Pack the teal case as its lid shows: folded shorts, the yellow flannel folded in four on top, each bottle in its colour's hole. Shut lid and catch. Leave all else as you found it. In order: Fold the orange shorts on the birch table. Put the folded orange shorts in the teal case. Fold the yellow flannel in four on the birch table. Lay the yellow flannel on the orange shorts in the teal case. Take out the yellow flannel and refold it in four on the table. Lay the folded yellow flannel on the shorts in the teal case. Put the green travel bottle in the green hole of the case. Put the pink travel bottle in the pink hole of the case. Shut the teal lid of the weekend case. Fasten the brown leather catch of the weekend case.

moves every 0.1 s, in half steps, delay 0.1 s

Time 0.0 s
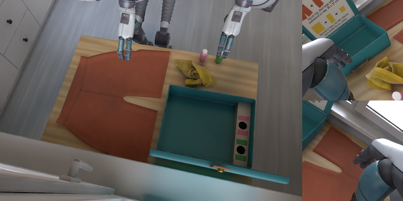C568 R468716400500600501471501404119t521486652i530630654m506630655e362662447 L571720405500600501528499596119t521514652i530370654m506370654e640741486

hold
R500502500
Re500498500 L500502500e499500503
Re500494500 Le497498508
Re501490502 Le495496512
R500502500e501488502 Le494494514
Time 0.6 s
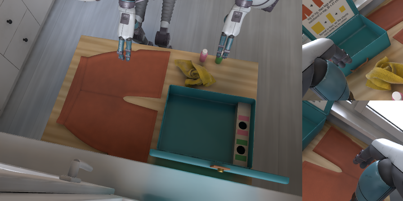C568 R468717400500600501471501404119t521486652i530630654m506630655e362662447 L571720405500600501528499596119t521514652i530370654m506370654e640741487

Re501486502 Le495492516
Re501482502 L500502500e495490521
Re501480502 Le491490522
Re501478502 Le490488523
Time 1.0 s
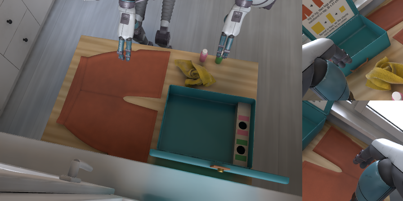C568 R468717400500600501471501404119t521486652i530630654m506630655e362659448 L571720405500600501528499596119t521514652i530370654m506370654e639739490

Re501478502 Le490488525
Re501480502 L500502500e490488525
Re501480502 Le490488523
Re501480502 Le490488523
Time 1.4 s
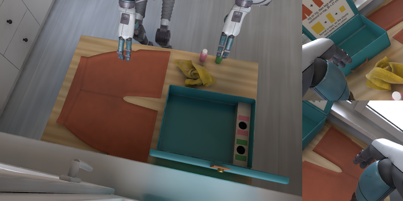C568 R468717400500600501471501404119t521486652i530630654m506630655e362654448 L571720405500600501528499596119t521514652i530370654m506370654e637737495

Re501478502 Le490486523
R500500500e501478502 Le490486523
Re501478502 L500500500e489486522
R500500500e503478501 Le489486522
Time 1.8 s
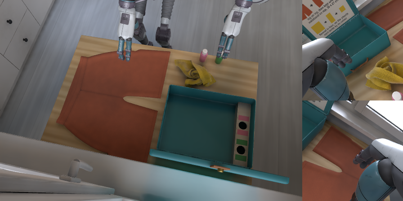C568 R468717400500600501471501404119t521486652i530630654m506630655e363650449 L571720405500600501528499596119t521514652i530370654m506370654e635734500

Re501480502 L500498500e489488519
R500500500e501486502 Le492490515
R500498500e501492502
Re503492501
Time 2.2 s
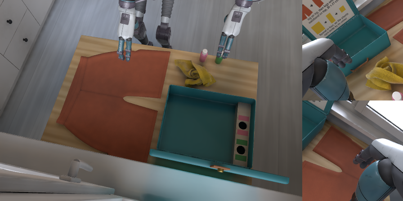C568 R468717400500600501471501404119t521486652i530630654m506630655e363646449 L571720405500600501528499596119t521514652i530370654m506370654e633731503

hold
hold
hold
R498498501 L499498498
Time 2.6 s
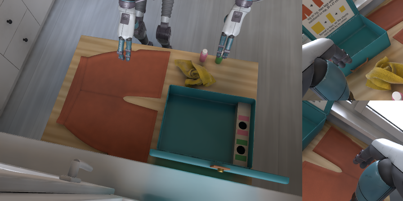C568 R468717400500600501471501404119t521486652i530630654m506630655e364645449 L571720405500600501528499596119t521514652i530370654m506370654e633731504

R496498500 L496498497 B500500502
R491500500500502500500 L491498496500502500500 B500500504
R487500502 L487498493 B500500506
R481500503500504500500 L484500490500504500500 B500500508
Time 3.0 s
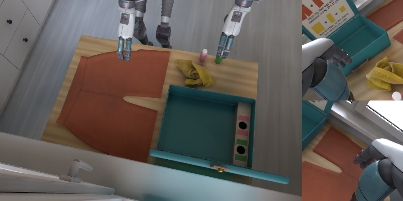C568 R468717400500600501471501404119t521486652i530630654m506630655e363645449 L571720405500600501528499596119t521514652i530370654m506370654e633730504

R477498503500504500500 L478500489500504500500 B500500510
R475498504500506500500 L475500486500506500500 B500500512
R473500505500506500500 L471498483500506500500 B500500514
R469500505500506500500 L469500482500506500500 B500500516
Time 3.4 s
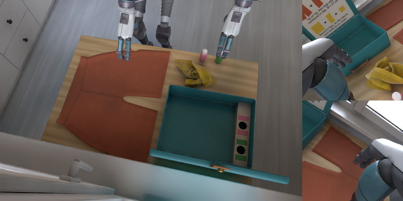C568 R468716400500600501471501404119t521486652i530630654m506630655e363646448 L571720405500600501529499596119t521514652i530370654m506370654e636728504

R464500505500506500500e474494520 L466500482498506501500 B500500517
R461498507500508500500 L463500481498508501500 B500500518
R461498507500508500500 L460498480500508500500 B500500519
R458500506500508500500 L460498478500508500500 B500500520
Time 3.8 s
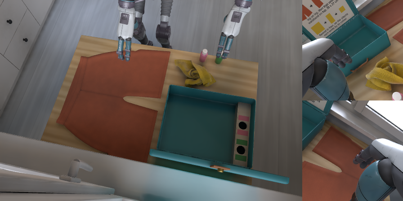C568 R468716400500600501471501404119t521486652i530630654m506630655e362645446 L571720405500600501529499596119t521514652i530370654m506370654e640723505

R456500507500508500500 L457500477500508500500 B500500520
R456500507501508502500 L457500477499508503500 B500500521
R456498507500508500500e470494524 L457498477499508503500 B500500521
R457500509500508500500 L457500477498508501500 B500500522
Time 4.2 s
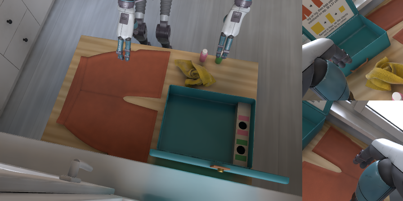C568 R468716400500600501471501404119t521486652i530630654m506630655e362646443 L571720405500600501528499596119t521514652i530370654m506370654e645716506

R457500509500510500500 L459500476500510500500 B500500521
R457502509501508502500 L457500477500508500500 B500500521
R457500504500508500500 L460498478500508500500 B500500520
R460500505500508500500 L460500480498508501500e500484462 B500500519
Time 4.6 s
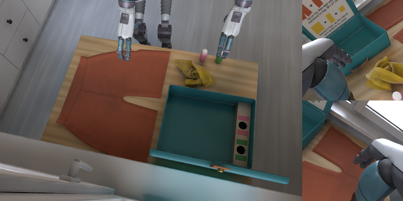C568 R468716400500600501471501404119t521486652i530630654m506630655e362646440 L571720405501600501528499596119t521514652i530370654m506370654e650707507

R462500506500508500500e473496523 L463500481499508503500e494496462 B500500518
R467500506500506500500 L466500482501506502500 B500500517
R469498505500506500500 L470498482500506500500 B500500515
R471502506501506502500 L474502484500506500500 B500500514
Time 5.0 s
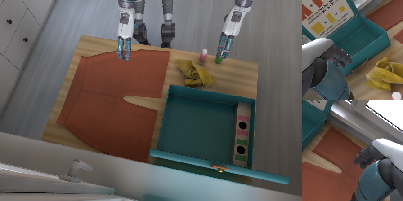C568 R468716400501600500471501404119t521486652i530630654m506630655e361646439 L571720405500600501528499596119t521514652i530370654m506370654e652704507

R475500504 L476500488 B500500512
R479500504500504500500 L479500490498504501500 B500500510
R483498502 L484500490498504501500 B500500508
R487498502 L487500493 B500500507
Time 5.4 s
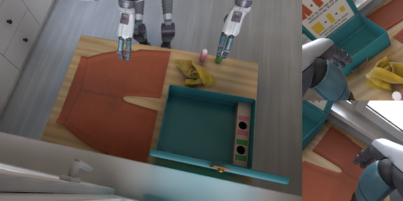C568 R468717400500600501471501404119t521486652i530630654m506630655e361647437 L571720405500600501529499596119t521514652i530370654m506370654e651707507

R491500500500502500500 L491498496
L496500497 B500500502
hold
hold
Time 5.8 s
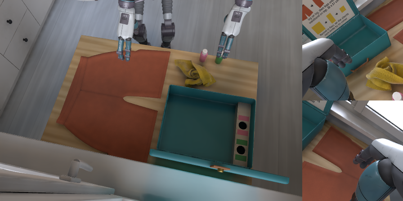C568 R468716400500600501471501404119t521486652i530630654m506630655e361648437 L571720405500600501528499596119t521514652i530370654m506370654e651708507

hold
R488502504t500501500i500499500 L485500497t500499500i500501500
R474504507t500506502i500496501m500498500 L470502493t500494502i500504501m500502500
R455508512500498500500t500501500i500499500m500499500 L450504490500498500500t500499500i500501500m500501500
R443510516500496500500t500503501i500498501m500495500 L435506488t500497501i500503501m500505500
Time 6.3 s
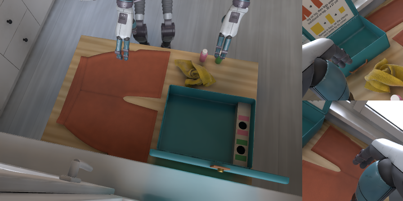C568 R465717401500600501471501404119t521489653i530627654m506629654e359648438 L567720404500600501528499596118t521511653i530373654m506371654e650710504

R438512519t500504500i500496500m500495500e439508556 L427508490500498500500t500496500i500504500m500505500
R438514519500498500500t500506501i500493501m500495500e439510561 L428512492499498498500t500494500i500507500m500505500
R439516518500498500500t500505500i500495500m500495500e442512561 L432516494t500495500i500505500m500505500
R439518518500496500500t500504500i500496500m500495500e444518567 L434518498500498500500t500495500i500505500m500505500
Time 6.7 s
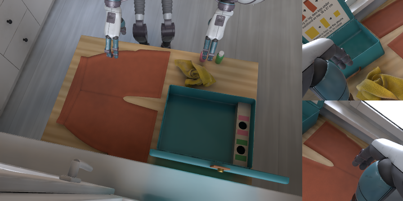C568 R452719405500600500473500404108t522494653i530621655m506624654e348650449 L553722402500600500526500596107t522505653i530379654m506376654e642718492

R438520516t500504500i500496500m500495500e447518568 L434520502500496500500t500495500i500504500m500505500
R437518517t500504500i500496500m500495500 L434518507t500494500i500505500m500505500
R438524519500498500500t500504500i500496500m500495500 L436522511500498500500t500495500i500505500m500505500
R437526517500496500500t500504500i500497500m500495500 L438524514500498500500t500495500i500505500m500505500
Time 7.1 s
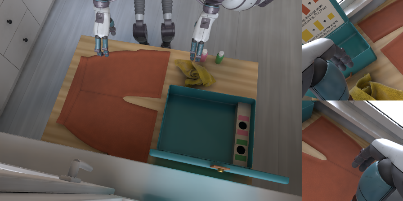C568 R440724408500600500475500403098t522499653i530617655m506618654e336654463 L540726402500600500524500597096t522499653i530384655m506382654e633726482

R438524514t500504500i500496500m500495500 L438526516t500495500i500505500m500505500
R436526515500498500500t500504500m500495500 L438530520498498501500t500495500i500505500m500505500
R436530515t500504500i500496500m500495500 L439534522t500495500i500505500m500505500
R436534515500498500500t500505500i500495500m500495500e463518586 L440538524500498500500t500495500i500505500m500505500
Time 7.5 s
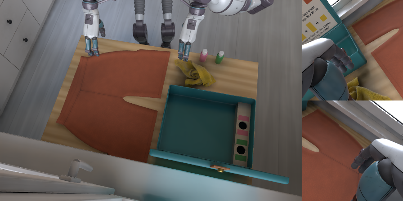C568 R428728411500600500477500403089t522503653i530613655m506613654e327659479 L529731405500600500523500597085t522494653i530390654m506387654e624733477

R436536515i500493500m500495500e470514583 L441542526t500495500i500505500m500505500
R437538512498498501500t500505500i500496500m500495500e471516584 L442546527500498500500t500495500i500505500m500505500
R437540512500498500500i500496500m500495500e477516582 L443548529500498500500t500495500i500505500m500505500
R437540510500498500500t500505500i500496500m500495500 L446548530500498500500t500496500i500505500m500505500
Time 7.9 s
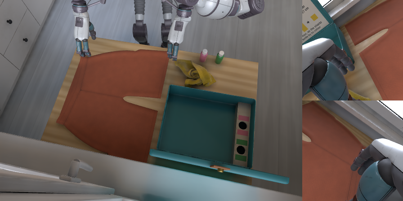C568 R414736414500600500479500402077t522509653i530606655m506606654e321663496 L515740411500600500521500598072t522488653i530397654m506394654e616741475

R437540510500498500500t500507500m500495500 L448550534500498500500t500496500i500505500m500505500
R442540510t500505500i500496500m500495500 L452550534t500496500i500505500m500505500
R453534509t500504500i500496500m500495500 L461542529500498500500t500496500m500505500
R467524506500498500500t500503500i500496500m500496500 L472530521t499500500i500501500m500501500
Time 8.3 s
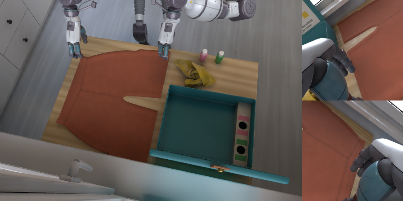C568 R402745416500600500480500402065t522515653i530602655m506600654e317666511 L505750418500600500520500598061t522483653i529403655m506400654e608749476

R483514502t500503500i500495500 L486516512t500492500i500505500m500503500
R494504501t499500500i500499500 Lt499500500i500501500m500501500
R500500500t500507499i500494499m500497499 Lt500498500i500502500
Rt500501500i500499500m500499500 Li500498500m500501500
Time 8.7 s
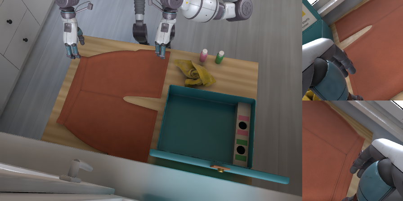C568 R398747417500600501481501402059t521517653i529597655m506597654e317666516 L502753420500600500519500598055t521479653i529406655m506403654e605752478

R500502500i500499500 L500502500
R500510500t500499500 L501508502
R501520497t500501500i500499500m500499500 L502514504t500499500i500501500m500502500
R503534496t500503500i500498500 L505524504500498500500t500498500m500501500e513500516
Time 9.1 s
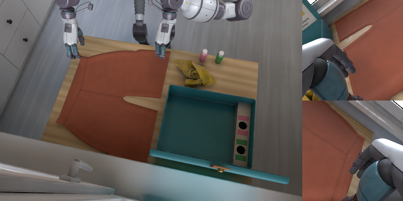C568 R398748417500600501481500402056t521519653i529596655m506596654e317666516 L502754420500600500519500598056t521480653i529404655m506404654e605752478

R502544495497498499500t500507499i500495499m500497499 L505532506t500493500i500505500m500502500
R500550496t500502500i500498500m500498500 L506536508t500498500i500502500m500502500
R499550498t500504500i500497500 L505534509500498500500t500495500i500504500m500503500
R501550497500498500500t500499501i500500501 L505534509t500501500i501500500m500501500
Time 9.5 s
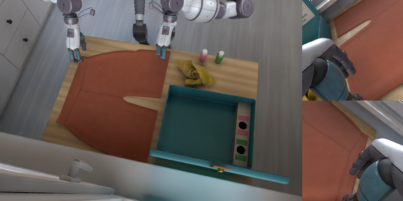C568 R399757416500600499482500402049t522524653i529592654m506593654e317667513 L503760421500600500518500598048t521476653i529408655m506406654e608752482

R500550496t500501500i500499500 L505534509t500499500i500501500
R500540496t500506499i500495499m500497499 L505528506m500501500
R502530499t500501500i500499500m500498500 L505522504500498500500
R502514499 L501510502
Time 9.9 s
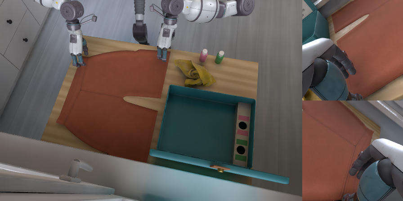C568 R399766415500600500483500402043t522527653i529589654m506592654e318669509 L504767423500600500517500598047t521475653i530409655m506407654e609753488

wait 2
Rt500499500
hold
R500500500 L500502500
R500502500 L500504500
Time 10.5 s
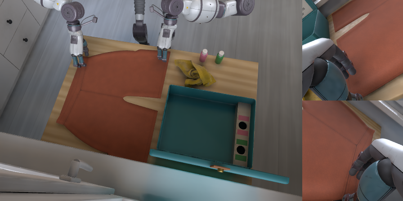C568 R399767415500600500483500402046t521525653i529591655m506591654e318670508 L504767423500600500517500599046t521475653i529409655m506408654e610754489

R500504500
R500504500 L500504500
R500504500 L500504500
R500504500 L500504500
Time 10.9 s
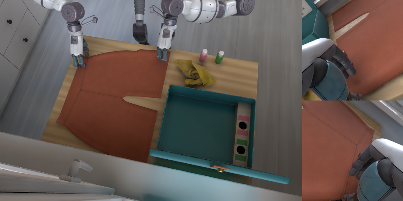C568 R399768415500600500483500402046t521525653i529591655m506591654e318670508 L504768423500600500517500599046t521475653i529409655m506408654e610754489

L500504500
R500502500
R500504500 L500504500
hold
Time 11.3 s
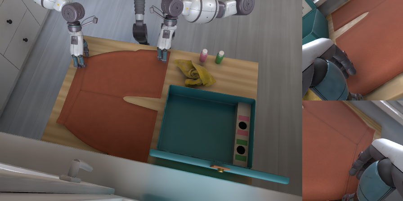C568 R399769415500600500483500402046t521525653i529591655m506591654e318670507 L504769423500600500517500599046t521475653i529409655m506408654e610754490

R500504500 L500504500
hold
R500502500 L500502500
hold
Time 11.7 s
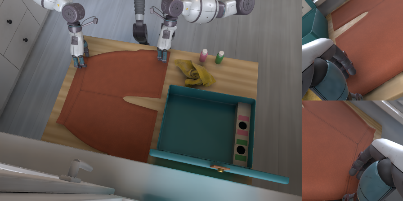C568 R399769415500600500483500402046t521525653i529591655m506591654e318670507 L504770423500600500517500599046t521475653i529409655m506408654e610754490

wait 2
R500502500 L500502500
R500504500 L500504500
R500504500 L500504500
R500504500 L500504500
R500504500 L500504500
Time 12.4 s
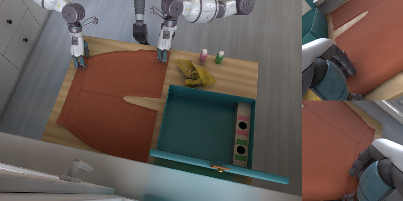C568 R399770415500600500483500402046t521525653i529591655m506591654e318670507 L504770423500600500517500599046t521475653i529409655m506408654e610754490

R500504500 L500504500
R500504500 L500504500
Li501500500
R500504500 Lm499501500
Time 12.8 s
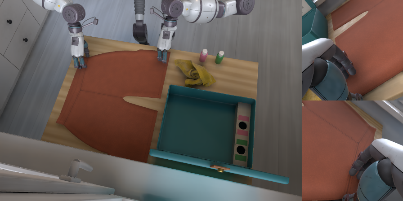C568 R399771415500600499483499402046t521525653i529591655m506591654e318670506 L504771423500600499517501599046t521475653i529409654m506408654e610754491

Ri501501500
R499504498
Rm499500500 Li500499500
hold
Lt500501500
Ri500502500
Li500499501
Rm500501501
Lm501500501
hold
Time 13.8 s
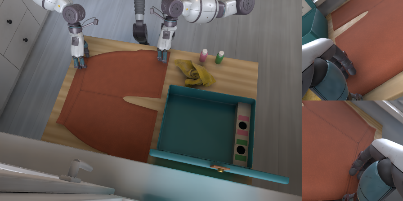C568 R399771415500600499483499402046t521525653i530591654m506591655e318670506 L504770423500600499517501599046t521476653i530409655m505409655e610754491

hold
Rt500504500i500497500m500496500 Lt500497500i500505500m500504500
Rt500505500i500496500m500495500 Lt500495500i500507499m500506499
Rt500505500i500496500m500495500 Lm500506499
Rt500505500i500495500m500494500 Lt500496500i500507500m500506500
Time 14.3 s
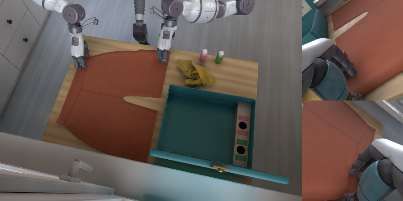C568 R399771415500600499483499402040t521528653i530588654m506588655e318670506 L504771423500600499517501599040t522473653i530413655m506412655e610754491

Rt500504500i500495500m500494500 Lt500496500m500505500
Rt500504500m500494500 Lt500496500m500505500
Rt500504500i500495500m500494500 L501504502t500496500i500507500m500506500
Rt500505500i500495500m500494500 Lt500496500i500507500m500506500
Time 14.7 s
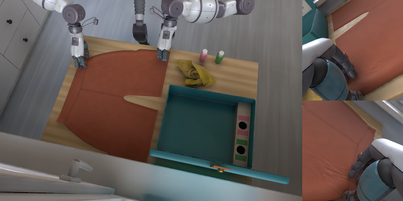C568 R399771415500600499483499402031t522532653i530584654m506583655e318670506 L504770423500600499517501599031t522469653i530417655m506417655e610754491

R499504503i500495500m500494500 Lt500495500i500507500m500506500
Rt500505500i500495500m500494500 L501504502t500495500i500508499m500506499
Rt499505500i500495500m500494500 Lt500495500i500508499m500506499
Rt499505500i500495500m500494500 Lt500495500i500508499m500506499
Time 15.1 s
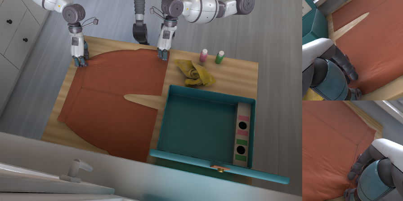C568 R399771415500600499483499402020t522537654i530578655m506577655e318670506 L504770423500600499517501599019t522464653i530425655m506424655e610754491

Rt499506500i500495500m500494500 L500502500t500495500i500507500m500505500
Rt500506499i500495500m500493499 Lt499494499i500507499m500505500
Rt500506499i500495500m500493499 L500504500t499494499i500507499m500505500
R498504501t500506500i500494500m500494500 Lt499494500i500508499m500506500
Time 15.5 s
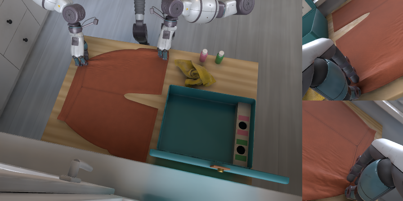C568 R399771415500600499483499402009t522542654i530572655m506571655e318670506 L504770423500600500517500599008t522459653i530431655m506429655e610754490

Ri500494500m500494500 L501504502m500506500
Rt499506500i500494500m500494500 Lt500496500i500507499m500506500
Rt500503499i500492499m500498499 Lt500494500m500507499
R499504503t500506498i500495498m500497498 Lt500493499m500501499
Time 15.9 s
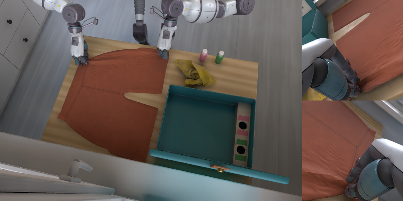C568 R399771415500600499483499401004t522544655i530568656m505567656e318670506 L504770423500600499517501599000t521456654i530436655m506434656e610754490

Rt501520494i500488495m501492496 L500504500t500491498i499506498m500504498
Rt503533488i499481492m501488495 Lt502477492i498515494m500509496
Rt504541482i498475488m501485493 Lt504466485i498523490m501513494
Ri498474488 Lt505462483i498526488m501513493
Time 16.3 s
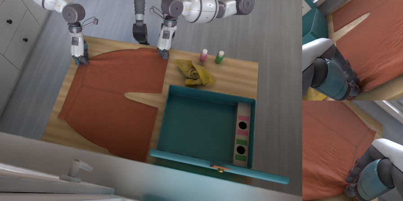C568 R399771415500600499483499402001t522545654i530567656m506566655e318670507 L504770423500600500517500599000t521454654i529437655m506437655e610754490

hold
hold
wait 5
R499496498 L502488499
R498486496 L501472497
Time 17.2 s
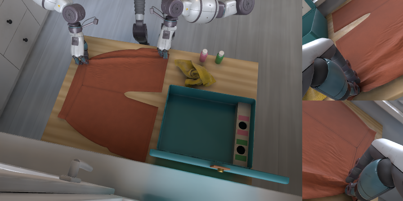C568 R399771415500600499483499401000t523546654i530567656m504563654e318670507 L504770423500600500517500599000t521454654i531438655m505439654e610754490

R497474495 L498450492
R498466492 L497438490
R499462489 L496430484e480486447
R498462487 L494430483503502501500e480484443
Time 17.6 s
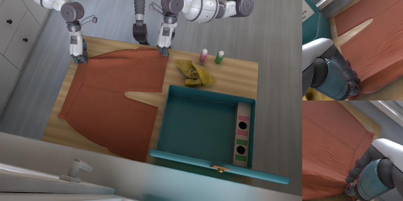C568 R399766414500600499483500402000t523546654i530567656m505562654e318670508 L504761422500600500517500599000t521454654i531438655m505441653e608754485

R497464486 L493430477e476484440
R497466486 L493432472
R495466482 L493434468
R494468480 L493436465
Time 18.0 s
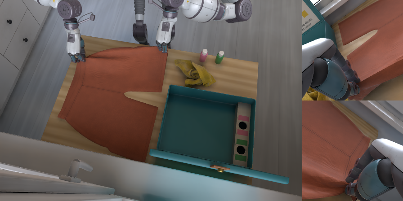C568 R398760412500600500483500402000t523546654i530567656m505562654e318668509 L503749418499600501518499598000t521454654i531438655m505441653e603750474

R494470480 L492440462
R495470478 L492442459e476468440
R495472478 L489444456e498448434
R494474476 L490444454e515422429
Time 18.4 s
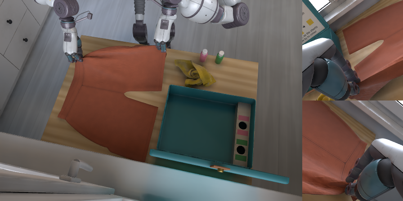C568 R397752407500600500483500402000t523546654i530567656m505562654e318667508 L501735410500600501518499598000t521454654i531438655m505441653e597746462

R493474474 L491448451e525408431
R495474473501502502500 L491450448500502500500e528404436
R493478474 L490454445e525406444
R493478472 L489456443e512422453
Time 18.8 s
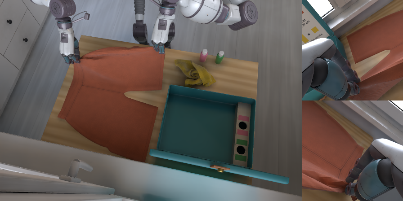C568 R396747402500600500482500402000t523546654i530567656m505562654e318666506 L499724400500600501518499598000t521454654i531438655m505441653e600728447

R493478470 L488460441e494450462
R493482470 L485466440e482472469
R493484468 L485468436
R492486466 L486472433498500501500
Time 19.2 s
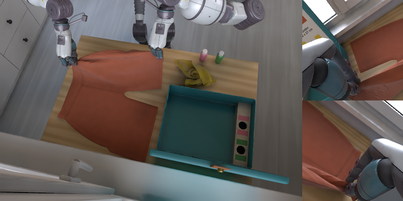C568 R395743396499600500482500402000t523546654i530567656m505562654e319665502 L496716388500600501519499598000t521454654i531438655m505441653e599716439

R492490466 L486480433
R493492465 L486482433
R493492465499502498500 L485484431
R492492466 L485486431
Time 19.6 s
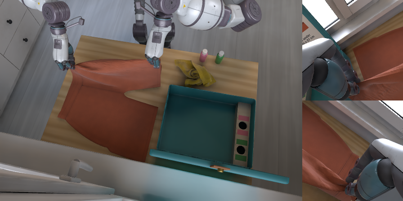C568 R393741389500600500482500402000t523546654i530567656m505562654e320665498 L493711374500600501519499598000t521454654i531438655m505441653e594712433

R492496466e506492477 L485494431e478482480
R492498466 L484498430498502501500
R491500464 L486502429
R491502464 L486506429
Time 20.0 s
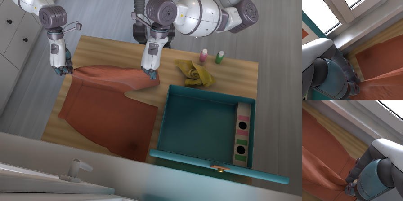C568 R392740382500600500481500402000t523546654i530567656m505562654e321664494 L490710360500600501519499598000t521454654i531438655m505441653e588708428

R493506465 L485510431
R492506466498502501500 L486514433
R493506472 L488514446
R494506480 L493512461
